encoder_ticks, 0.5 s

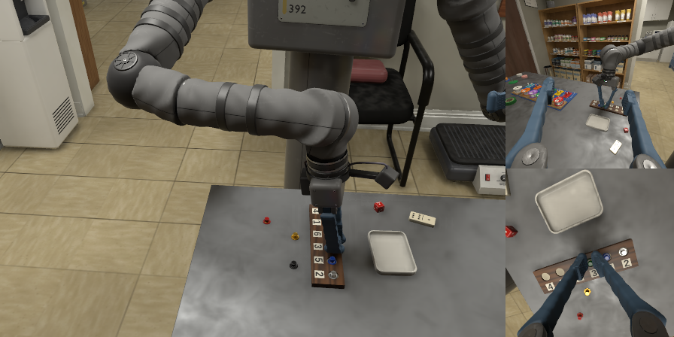R joints 66 12 -85 97 -143 100 -35, 444 79 26, 0 17 -99, 100 -4 0, 8. L joints -14 28 47 124 -93 101 -94, 367 337 273, 52 -85 -7, -84 -50 -20, 124. Camera 1020 59 600, -79 -18 -59, -22 98 -1
2797,2189,1083,3152,419,3182,1646,8,1885,2363,2583,3457,989,3196,979,124

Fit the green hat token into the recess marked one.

2811,2209,1079,3253,409,3219,1708,7,1885,2363,2583,3457,989,3196,979,124
